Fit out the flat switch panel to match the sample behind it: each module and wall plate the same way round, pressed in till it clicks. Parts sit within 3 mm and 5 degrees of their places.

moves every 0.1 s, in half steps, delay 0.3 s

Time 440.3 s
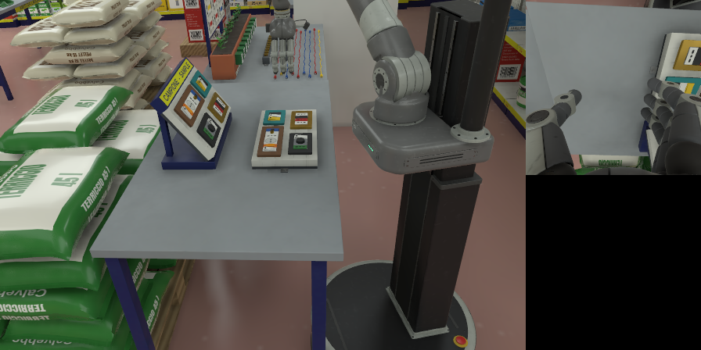C533 R512651681500600500489500401110t500432676i530565678m500566678r470565678e556552597

done
